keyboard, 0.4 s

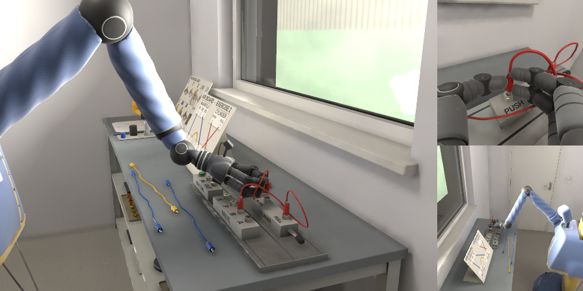R 130 433 1143, 92 31 -23, -24 1 -97, 4, tips 0 -15 160, 15 10 162, -15 13 162. Base. Camera 538, 0 27 96, 100 1 0

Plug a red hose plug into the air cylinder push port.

> d1 f9 x4 thumb 0 1 0 index 0 -1 0
